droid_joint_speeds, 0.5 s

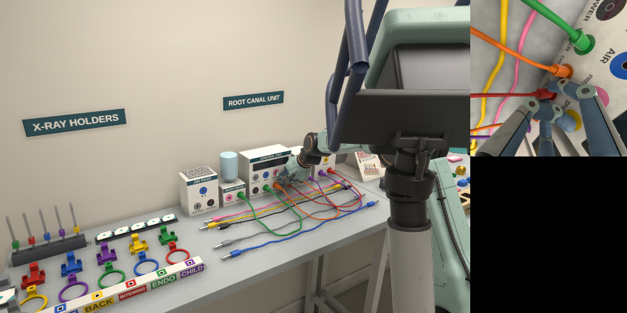R joints 10 9 91 15 29 -18, 649 -80 42, 62 -2 -78, 78 -2 62, 25, tips 0 29 101, 16 -3 141, -17 2 143. Torso joints 20. Base. Camera -197 583 553, 83 -44 -36, -47 -88 -2

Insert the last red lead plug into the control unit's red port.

[0.00, 0.00, 0.00, 0.00, 0.00, 0.00, 0.75, 0.000, 0.000, 0.002, 0.003, 0.016, 0.011, 0.005, 0.018, 0.007, 0.000, 0.000, 0.000, 0.000]
